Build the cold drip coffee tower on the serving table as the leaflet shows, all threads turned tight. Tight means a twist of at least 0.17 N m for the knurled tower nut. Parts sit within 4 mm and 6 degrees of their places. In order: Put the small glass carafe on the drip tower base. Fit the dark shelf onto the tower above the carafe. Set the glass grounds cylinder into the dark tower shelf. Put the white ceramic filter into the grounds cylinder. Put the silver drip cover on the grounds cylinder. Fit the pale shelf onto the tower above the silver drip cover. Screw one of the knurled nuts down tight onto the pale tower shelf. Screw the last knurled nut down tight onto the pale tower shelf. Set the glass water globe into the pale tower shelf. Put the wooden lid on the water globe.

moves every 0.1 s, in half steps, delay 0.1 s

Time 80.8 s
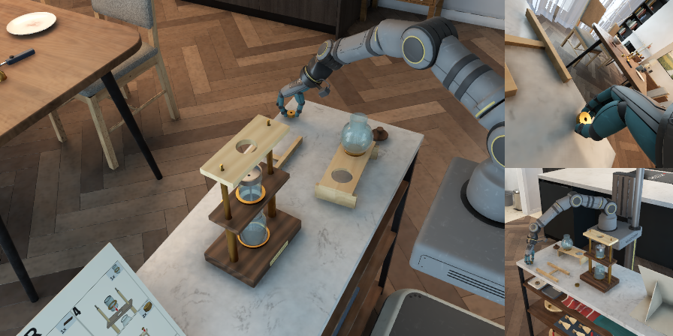C543 R516706525500600500402500521018t513522604i518552605m504552606e581622466

R495382458500448500500
R494376446500436500500t501513496
R493376440500430500500t501514496i500492498
R494380436498426498500t502516496m500494498
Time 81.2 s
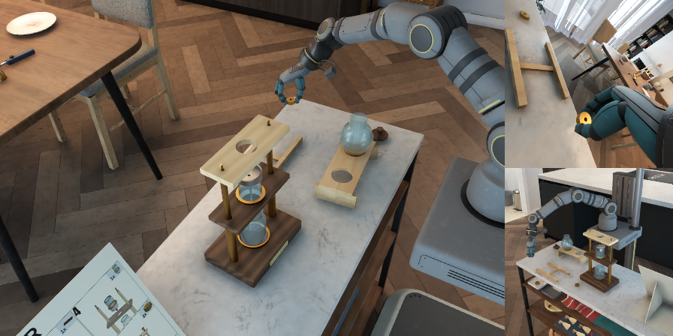C543 R515690520500600501400500497018t513522604i518552605m503552605e583615463

R494382436498426498500i499490497
R492382434498424498500t501516495
R493382430500426500500
R493382430500430500500
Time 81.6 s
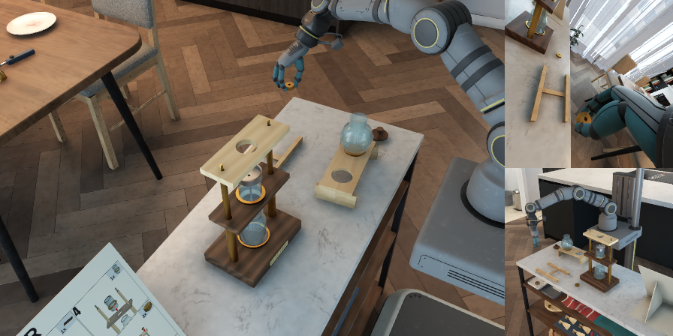C543 R514669509500600500411500455017t513523604i517553605m503552606e583612462

R493386430500438500500
R493400440500452498500
R494424452498466498500
R497452468498480498500
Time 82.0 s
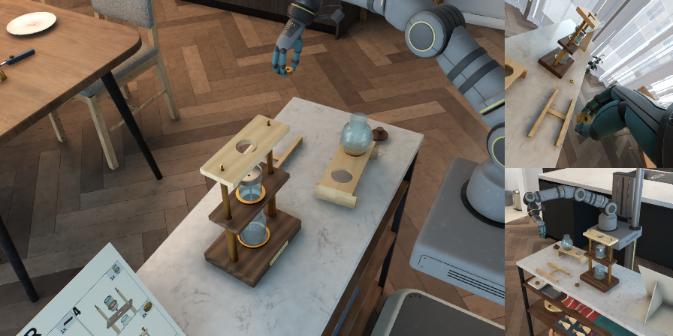C543 R513652499500600501430500429017t513523604i517553605m503552606e579614460

hold
R500488492
hold
hold
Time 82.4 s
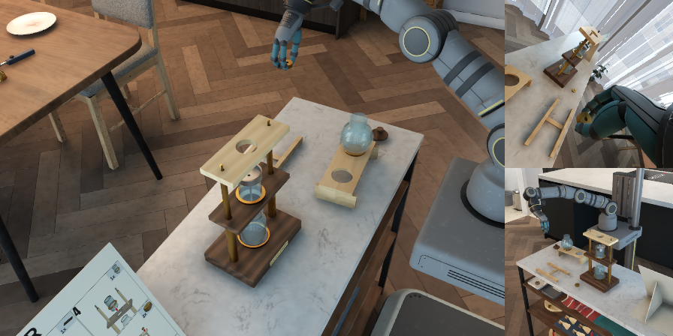C543 R513648496500600500434500424017t513523604i517553605m503552606e578615460

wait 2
R500490502e500490498
R500472502e500472498
R500454500e500454498
R500442500e500444498
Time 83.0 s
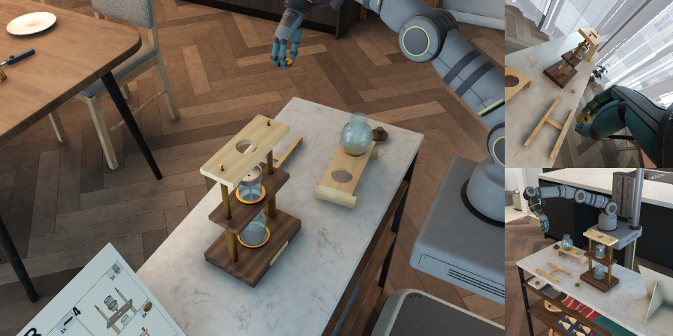C543 R512645496500600500434500425017t513523604i517553605m503552606e578612460

R500442500t500513496i500491497m501494497e500442498
R500454500t499510498i500493498m501495498e500452498
Re502470500
Rt500511497
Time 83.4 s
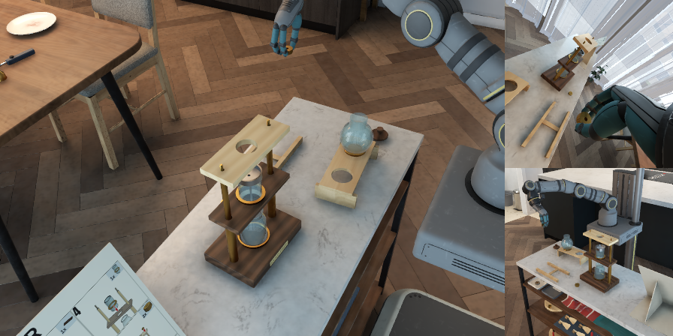C543 R512637495500600500434500425018t513522604i518552605m503552605e578604460

hold
hold
hold
B500502500
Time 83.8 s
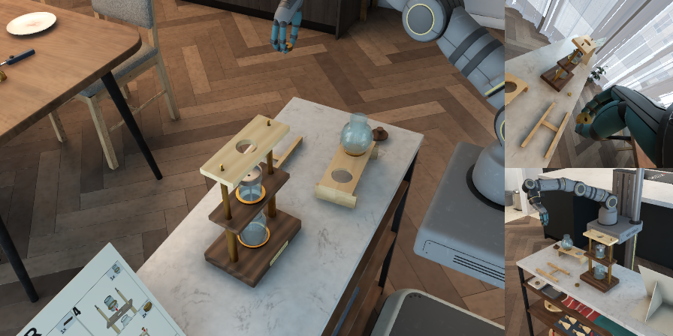C543 R512636495500600500434500425018t512522604i518552605m503552606e578604460

B500510500
R500498500 B500523500
B500539500
B500552500
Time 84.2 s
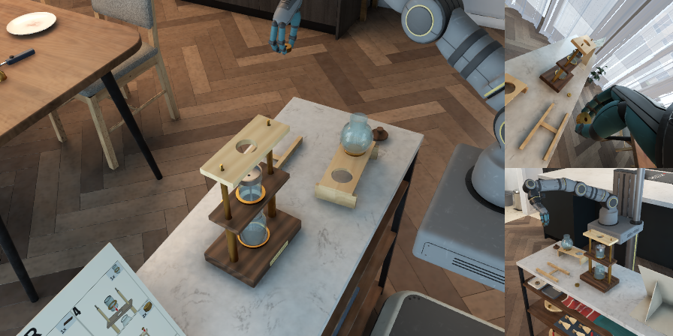C543 R510636491500600499434500425018t512522604i518552605m503552606e574604453

B501561500
B501565500
B500565500
B500561500
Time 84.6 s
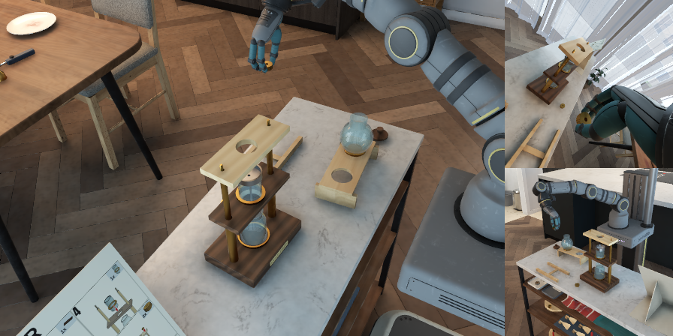C543 R497636470500600500434500425018t512522604i518552605m503552606e560604432

B500553500
B500541500
B500526500
R505498505
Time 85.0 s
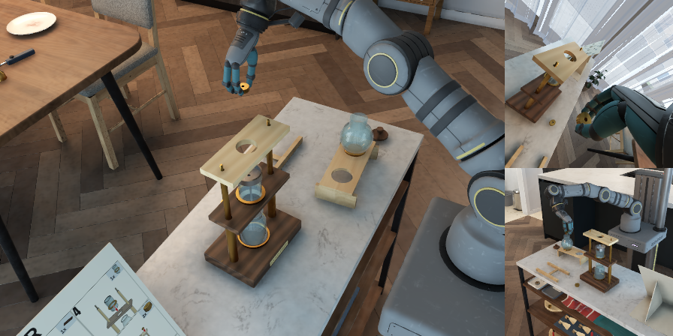C543 R487636454500600500434500425018t512522604i518552605m503552606e552604419

Rt502512497
hold
hold
hold
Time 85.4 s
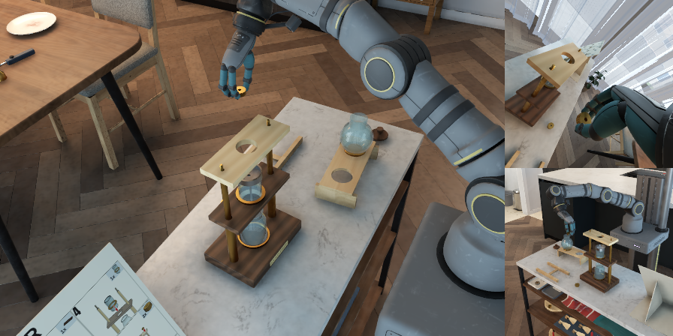C543 R486636453500600500434500425018t513522604i518552605m503552605e551604417

hold
hold
R499494488500496500500
R497486470500490500500
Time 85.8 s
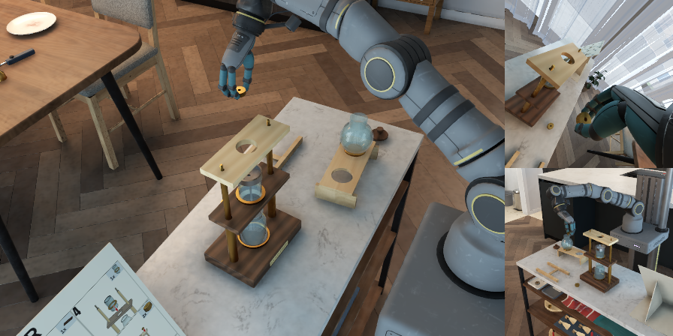C543 R486636452500600500435500424018t513522604i518552605m503552605e551604417

R493474440500476500500
R488462410500462500500
R484456389500446500500
R483454375500434500500
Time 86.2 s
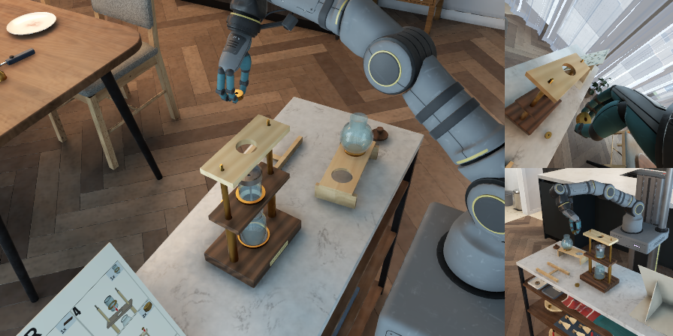C543 R484632441500600500448500415018t513522604i518552605m503552605e551598412

R484458370500426500500
R485466368500424500500
R486478364500424500500
R486492362500428500500t501513497i500493498
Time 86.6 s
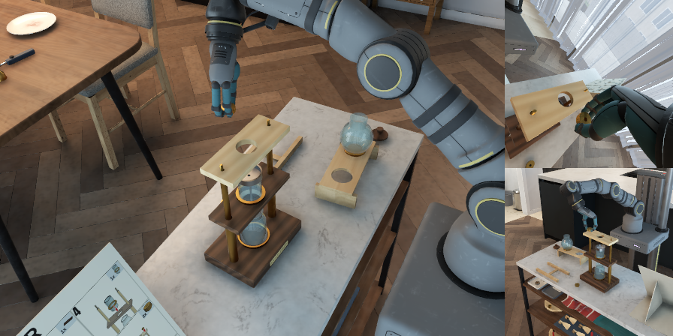C543 R482626420500600501485501401018t513522604i518552605m503552605e546596405

R487508366498438500500
R490524379498448500500
R494534415498464500500
R497536449500478500500t501515496i499491497m500494498
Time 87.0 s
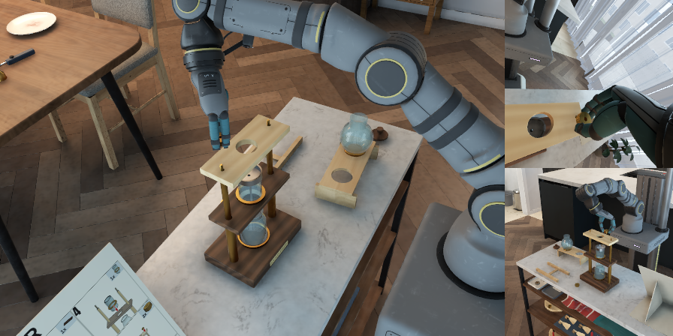C543 R480629401500600500516500401018t513523604i518552605m503552606e544592397

R500526480m500494497
R501516494t501515495
Rm501494497
hold
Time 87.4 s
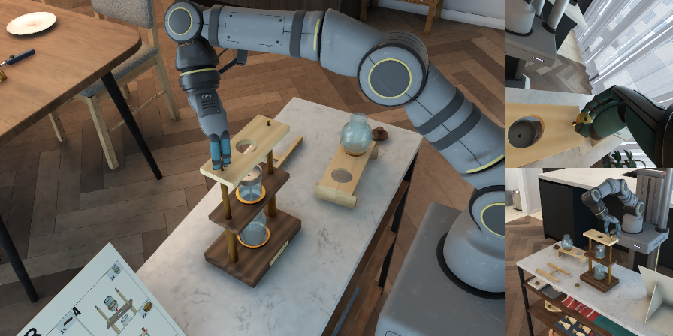C543 R479632398500600500520500402017t513523604i518552605m503552605e544591396

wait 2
R501500504
R501502506500500498500
R501504506
R501506504
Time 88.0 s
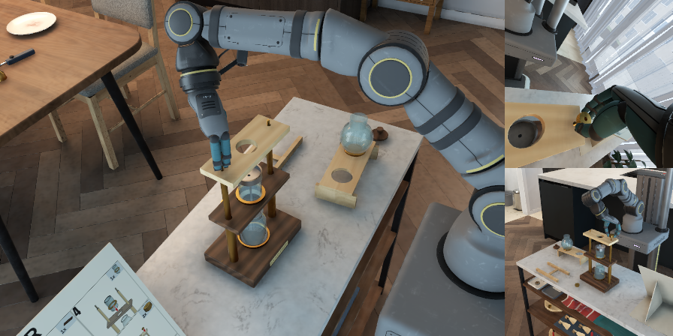C543 R480632398500600500520500402017t513523604i518552605m504552605e544592396

R500506502
R500506502
R500506502
R500506502
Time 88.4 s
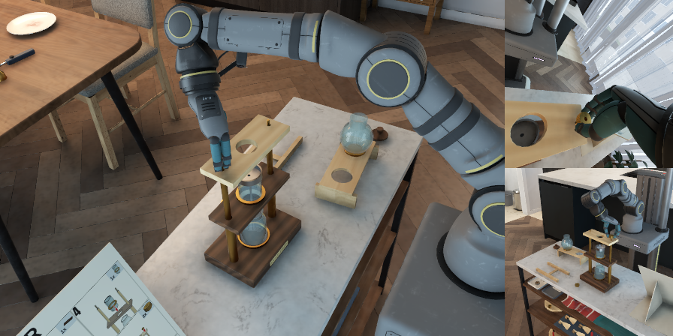C543 R479633399501600500520500402017t513523604i518552605m504552605e544592396

R500506502
R502506502
R500508502
R502508502
